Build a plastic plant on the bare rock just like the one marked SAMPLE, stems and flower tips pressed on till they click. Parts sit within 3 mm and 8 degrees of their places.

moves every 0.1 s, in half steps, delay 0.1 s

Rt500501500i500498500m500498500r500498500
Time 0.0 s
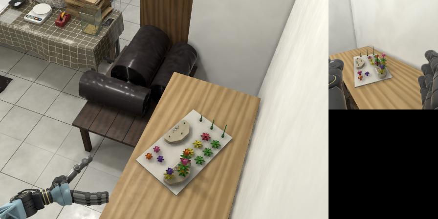C552 R443817405589507545545504411153t500408676i530590678m500590678r470590678e371737287

Rt500493496
Rt500509503i500481506m500481506r500481506
Rt500529509i500481505m500481505r500481505
Rt500529510i500481505m500481505r500481505
Rt500529507i500481503m500481503r500481503
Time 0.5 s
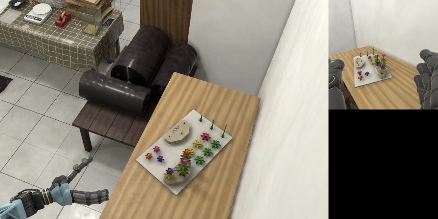C552 R443817405589507545545504411140t500414678i530577682m500577682r470577682e371737287

Rt500524504i500482502m500481502r500481502
Rt500518502i500485501m500481501r500481501
Rt500516501i500489500m500481501r500481501
Rt500512499i500492499m500481499r500481499
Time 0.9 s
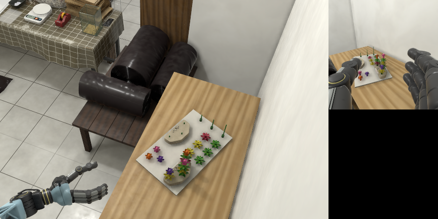C552 R443817405589507545545504411088t500444686i530556685m500555685r470555685e371737287

Rt500511499i500493499m500481499r500481499
Rt500511498i500494499m500484498r500481498
Rt500512497i500494498m500487497r500482497
Rt500512496i500495498m500491497r500482496
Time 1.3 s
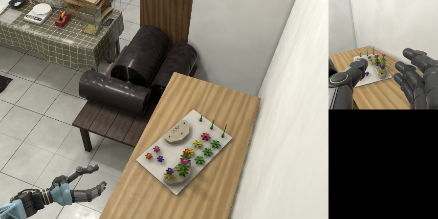C552 R443817405589507545545504411053t500457685i530547684m500533684r470533684e371737287

R500498500t500511496i500495498m500493497r500482495
R500490500t500511495i500494498m500494497r500483494e500492500
R500482500t500511495i500494498m500494497r500483494e500482500
R502474500t500509495i500494497r500483492e500472502
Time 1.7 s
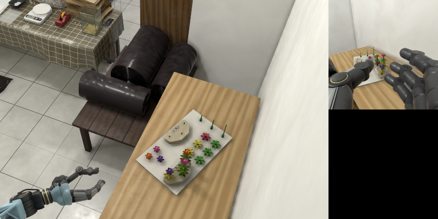C552 R443816406589507545545504411029t500471681i530540682m500523681r470511679e371736287

R502466500i500495498r500484492e500464502
R500458500i500496498m500499499r500484491e500458500
R500450498i500498499r500487491e504454496
R500448500r500490492e504454494
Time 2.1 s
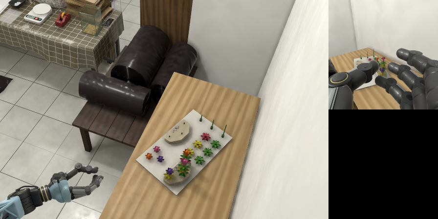C552 R443809406589507545545504411017t500479676i530534679m500519679r470492670e371729287

R502452500r500494494e504456496
R500460500r500496494e500460500
R500462500r500497495e498460502
R500460500r500497495e498460502
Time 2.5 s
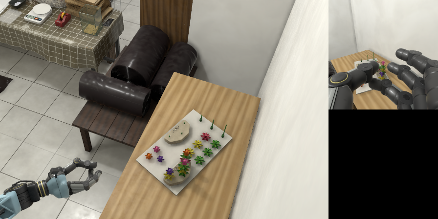C552 R443799405589507545545504411016t500480676i530533678m500518678r470482661e372719286

R500458500r500497495e500458500
R500460500r500497495e500460500
R500460500r500498495e498460500
R502458500r500498495e500458500
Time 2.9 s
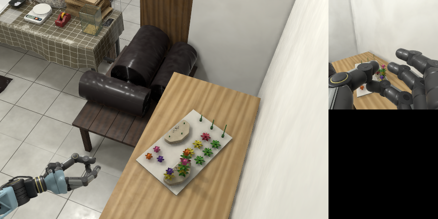C552 R443790405589507545545504411016t500480676i530533678m500518678r470478655e372710287

R502458500r500498495e500458500
R502458498r500499495e500458500
R500460500r500499495e498458500
R500458500r500499495e500458500
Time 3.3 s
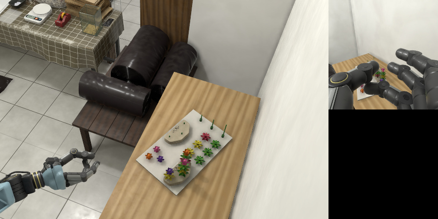C552 R443781405589507545545504411016t500480676i530533678m500518678r470476649e372701287

R500458500r500499494e500460500
R500458500r500499494e500458500
R500458500r500499494e500458500
R500460500r500499494e498460502
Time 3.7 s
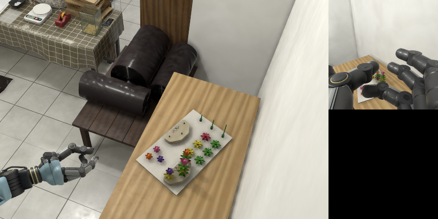C552 R443772405589507545545504411016t500480676i530533678m500518678r470474641e372692287

R502458500r500499494e500458500
R502458500r500500494e500458500
R500458500r500500494e500460500
R500460500r500500494e498460500
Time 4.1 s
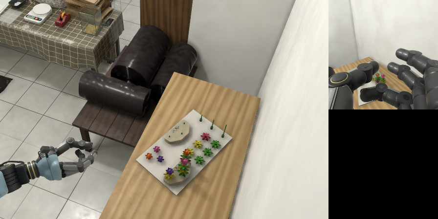C552 R443763406589507545545504411016t500480676i530533678m500518678r470473634e372683287

R500458500r500500494e500458500
R502458498r500500494e500458500
R502462500r500500494e498460502
R500468500r500501495e494464504
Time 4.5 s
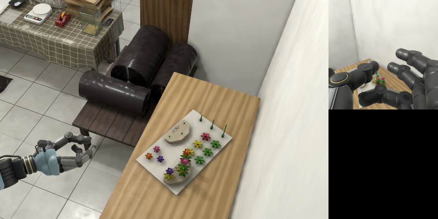C552 R443754405589507545545504411016t500480676i530533678m500518678r470474627e372674287

R498476500r500501495e494470506
R500484500r500501496e496482502
Re500494500
hold
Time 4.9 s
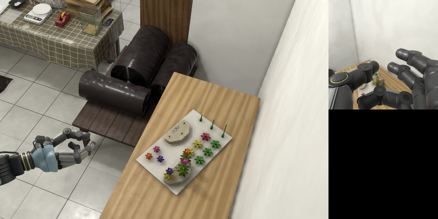C552 R443749405589507545545503411016t500480676i530533678m500518678r470474620e370668288

hold
hold
R500498500518502510500
R500498500538504520500
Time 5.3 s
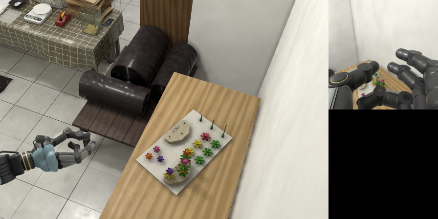C552 R443749406589507545545505411016t500480676i530533678m500518678r470475619e371668287

R500500498556504528500
R500500498568504534500
R500500500574506537500
R500498500574506537500
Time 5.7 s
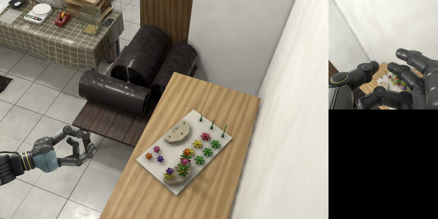C552 R443748405589507545535552422016t500480676i530533678m500518678r470475619e369669287

R502498500574506537500
R502500500574506537500
R500500500572506537500e458522490
R500500500572506537500e448530484
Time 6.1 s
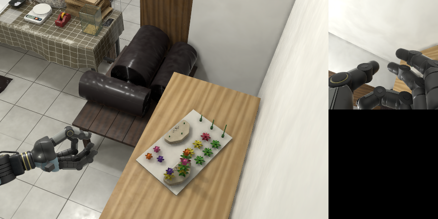C552 R443749405589507545512592463016t500480676i530533678m500518678r470475619e367670286

R496498498574506537500
R500498498574506537500
R504498502574506537500
R502500500574506537500
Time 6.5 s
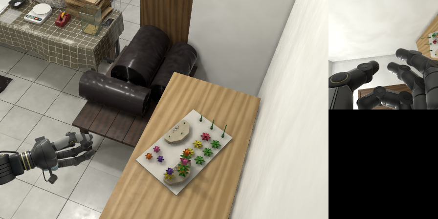C552 R443748405589507545484597517016t500480676i530533678m500518678r470475619e359675284

R498500500574506537500
R498500498572506537500
R502498500574506537500
R502500500576506537500
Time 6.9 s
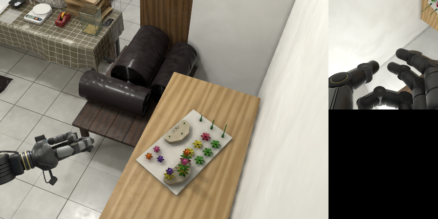C552 R443748405589507545462566565016t500480676i530533678m500518678r470475619e354678283

R500500500576506537500
R498500500576506539500
R504500498572506537500
R518506502548506530500
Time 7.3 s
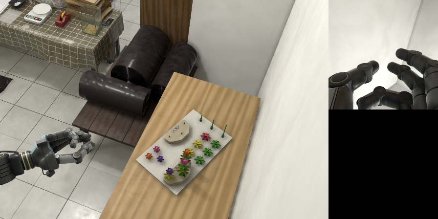C552 R443748406589507545455508589016t500480676i530533678m500518678r470475619e348683281

R534514504520508522500
R554522506510510522500
R566530504510512526500
R566534504510514530500
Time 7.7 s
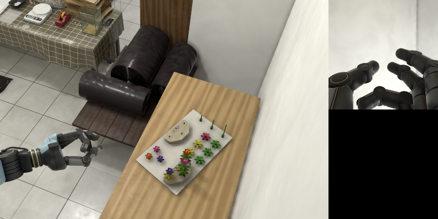C552 R452752406590515540462483591016t500480676i530532678m500518678r470475619e350684285

R562532504510514530500
R562532504512512530500
R560534502514512530500
R556534502514514530500
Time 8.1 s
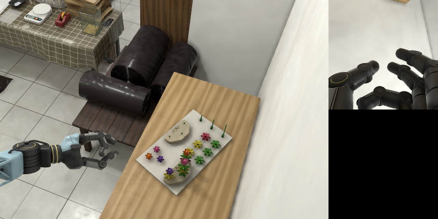C552 R465760407589531533477468592016t500480676i530533678m500518678r470475619e359679293

R554534502514514530500
R552534500514512530500
R550534498514512530500
R546534500516514530500
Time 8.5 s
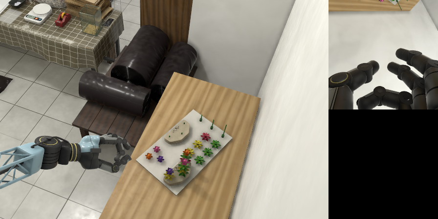C552 R476768407584546529494455589016t500480676i530532678m500518678r470475619e370675300

R546534502516514528500
R544534500516512528500
R540534500518512528500
R540532498518514528500
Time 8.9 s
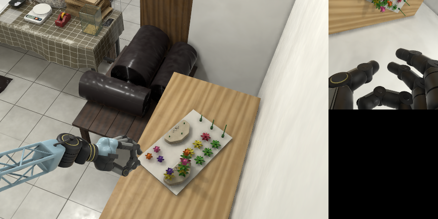C552 R484775407577558527511446584016t500480676i530532678m500518678r470475619e382672305

R538534500518514526500
R536532500518514526500
R534532498520514526500
R534532500520514526500
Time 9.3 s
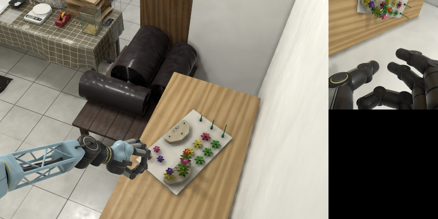C552 R493783407567569528533439572016t500480676i530533678m500518678r470475619e393669309

R532532500520514526500
R532530500520514526500
R530528498520514524500
R530528498520514524500
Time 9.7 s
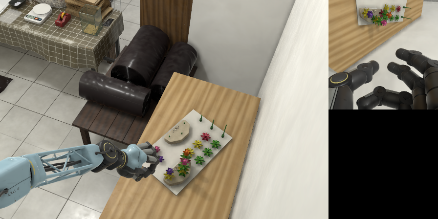C552 R500791407557576532552437557016t500480676i530532678m500518678r470475619e405667312

R528528498522514524500
R528528498522516524500
R526528496522516524500
R526528496522516522500
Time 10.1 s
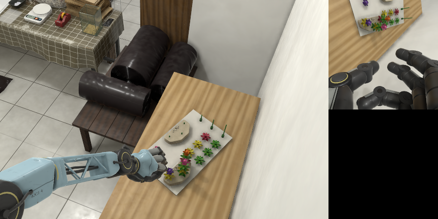C552 R506797407549579538568439540016t500480676i530533678m500518678r470475619e417665313

R526528494522516522500
R524526492522516522500
R526526490522516522500
R524526490522516520500
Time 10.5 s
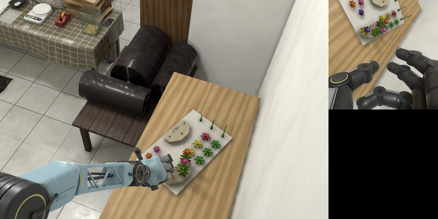C552 R511803406542579545581446521016t500480676i530533678m500518678r470475619e430664313

R524526490522516520500
R522526486522518520500
R522526482522518520500
R522526482522518518500
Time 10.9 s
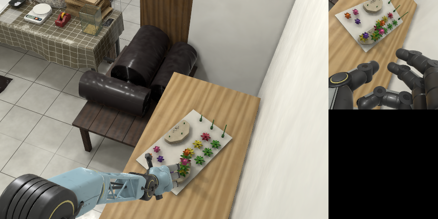C552 R515808404538577551589454503016t500480676i530532678m500518678r470475619e444664312

R520528480522520518500
R520528476522520518500e550508500
R520528472522520518500e546510500
R518526470522522516500e544512500
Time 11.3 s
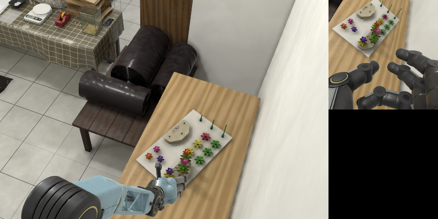C552 R520814400536572559593469481016t500480676i530532678m500518678r470475619e456665312

R514528466522522516500e542512500
R514528462522522514500
R512528458520524514500
R508526454520524514500
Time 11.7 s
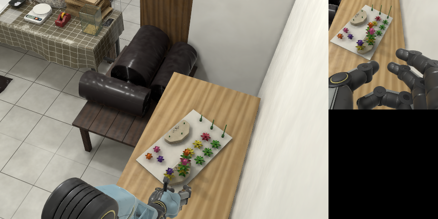C552 R524820392539566564591484461016t500480676i530533678m500518678r470475619e464668312

R506526452520524514500
R504522458516520510500
R502516470510514508500
R500508482504508504500
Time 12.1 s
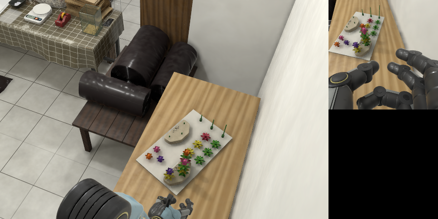C552 R525824384543562566585497447016t500480676i530533678m500518678r470475619e471671313

hold
hold
R500500502500500500500
R500500500
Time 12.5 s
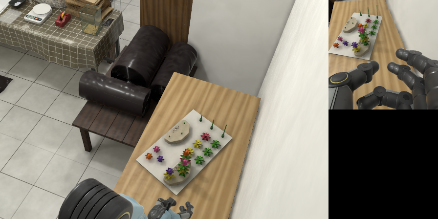C552 R525825382544562565583500444016t500480676i530532678m500518678r470475619e472672313

B501500505
B502500513
B502500522
R498500502 B503500531
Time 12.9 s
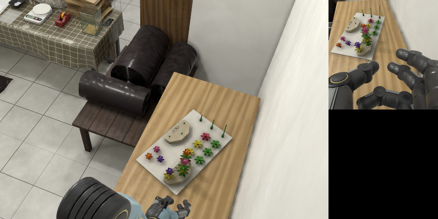C552 R521825384542562566584500446016t500480676i530533678m500518678r470475619e470672314

B505500540
R498500502 B506500548
B507500555
R498500500 B507500561
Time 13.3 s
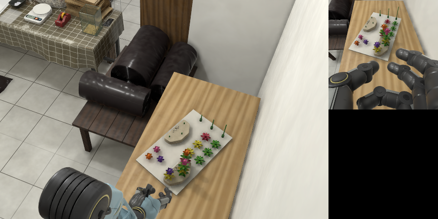C552 R501825397534562571590500457016t500480676i530533678m500518678r470475619e460672320

B508500566
R498500500 B508501571
B509501575
B509501577
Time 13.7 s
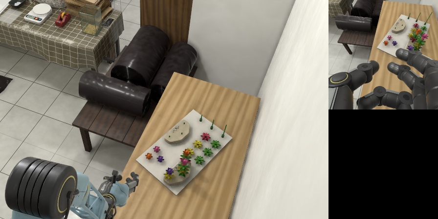C552 R465825411519562576597500476016t500480676i530532678m500518678r470475619e441672327

B510501577
B510501577
B509501576
B509501575
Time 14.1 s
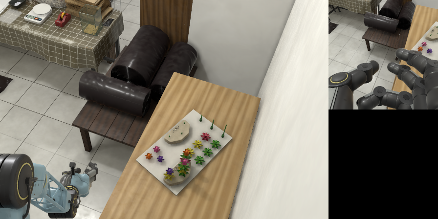C552 R422825417501562579600500499016t500480676i530532678m500518678r470475619e418672331

R500498498 B508501571
B508501566
B507501561
R502500500 B507501555
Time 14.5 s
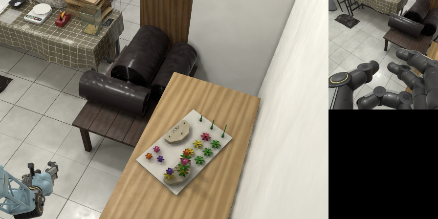C552 R387825415486562578598500517016t500480676i530532678m500518678r470475619e396672329

R502500500 B506500548
B505500540
R502500500 B503500532
B502500523
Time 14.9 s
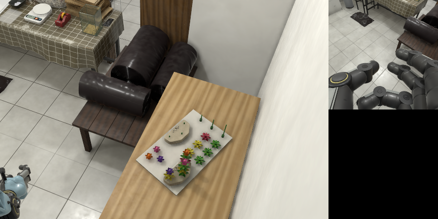C552 R358825408474562574594500533016t500480676i530532678m500518678r470475619e382672325

R504500500 B502500513
R504500502
B503500499
B506500496
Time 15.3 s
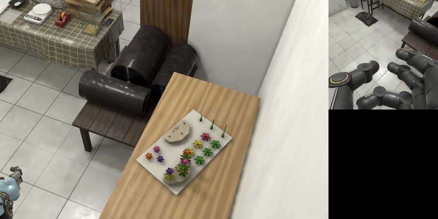C552 R352825407472562574593500536016t500480676i530532678m500518678r470475619e377672324

B511500492
B515500488
B520500486
B524500483
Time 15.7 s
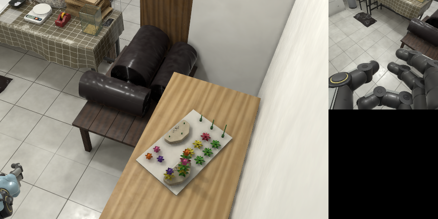C552 R352825411473562574594500534016t500480676i530532678m500518678r470475619e376672327

B528500480
R500500502 B532499477
B536499475
B540499474
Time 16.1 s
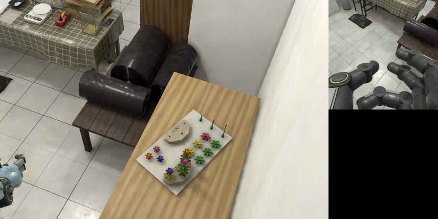C552 R353825423478561576596500528016t500480676i530533678m500518678r470475619e371672337

B544499472
B547499469
B550499467
B554498465
